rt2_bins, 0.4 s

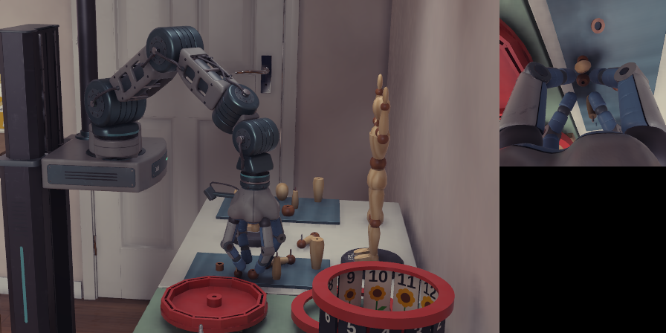R 476 -451 48, 0 0 -100, 84 55 0, 35, tips 0 -27 157, 27 0 158, 0 27 158, -27 0 158. Base. Camera 620 -1902 631, -10 96 -25, 99 11 1

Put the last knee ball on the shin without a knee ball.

0 128 128 118 128 128 128 200 128 128 128 128 128 128 128 128 128 128 128 128 128 128 128
